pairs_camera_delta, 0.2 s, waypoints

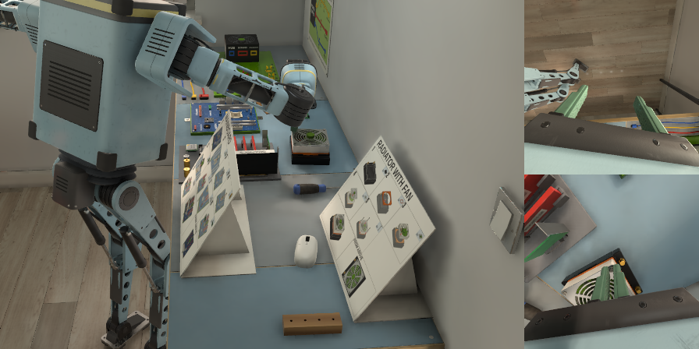R 111 -165 2067, -1 85 53, 28 -51 81, 8. L -641 -459 2157, -3 84 54, 20 -52 83, 82. Base. Camera 1021, 2 -85 -53

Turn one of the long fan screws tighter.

R: position x=-3 y=+14 z=+5 rotation rx=-1.4 ry=+47.5 rz=+29.9 grip=-8 | L: position x=+1 y=-1 z=+0 rotation rx=+0.0 ry=+0.0 rz=+0.1 grip=+1 | base forward=+0 left=+0 turn_left=+0.0
